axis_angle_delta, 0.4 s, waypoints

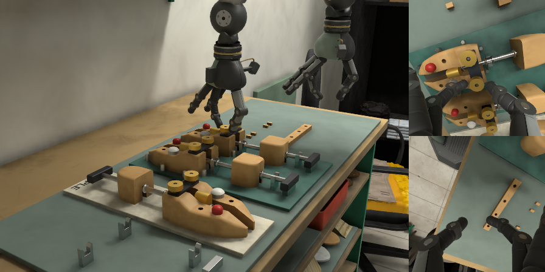R 379 -283 1037, 0 0 -100, 85 52 0, 31, tips 0 -25 145, 23 102 130, 0 23 146, -23 103 129. L 540 -63 992, 0 0 -100, -94 35 0, 30, tips 0 24 145, 23 -99 132, 0 -23 147, -23 -103 129. Base. Camera 52 790 1320, 51 -79 -34, -84 -54 1

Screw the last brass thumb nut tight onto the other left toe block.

right position: 0.0 0.1 0.0; gripper: 3.0; thumb: 0.0 0.0 0.0; index: 0.0 -0.1 0.0; middle: 0.0 0.0 0.0; ring: 0.0 0.0 0.0
left position: 0.0 0.0 -0.2; rotation: 0.01 0.01 1.00 20.2; gripper: 2.9; thumb: 0.0 0.0 0.0; index: 0.0 -0.4 -0.4; middle: 0.0 0.0 0.0; ring: 0.0 0.0 0.1
base: 0.0 0.0 0.0
